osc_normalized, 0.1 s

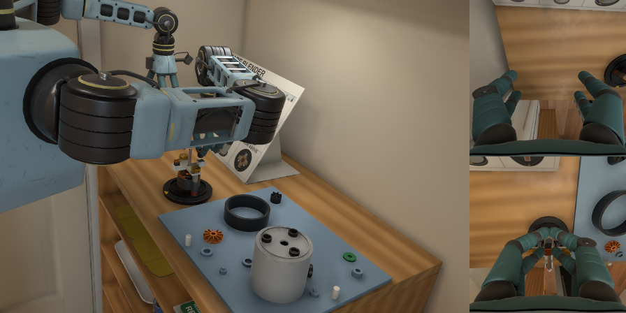R 516 -22 120, -1 -1 -100, -32 -95 1, 0, tips 19 -4 130, 19 9 131, -19 13 131, -19 -12 131. L 584 234 160, 0 0 -100, -31 -95 1, 91, tips 18 53 131, 19 -54 131, -19 -53 131, -19 53 131. Base. Camera -208 -672 577, 71 55 -44, 65 -75 10

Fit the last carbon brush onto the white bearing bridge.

[-0.001, -0.001, 0.002, 0.004, 0.001, 0.000, 1.00, 0.000, 0.000, 0.000, 0.000, 0.000, 0.000, 0.000, 0.000, 0.000, 0.000, 0.000, 0.000, 0.000, 0.000, 0.000, 0.000, 0.000, 0.000, -0.63, 0.000, 0.000, 0.000, 0.000, 0.000, 0.000, 0.000, 0.000, 0.000, 0.000, 0.000, 0.000, 0.000, 0.000, 0.000]
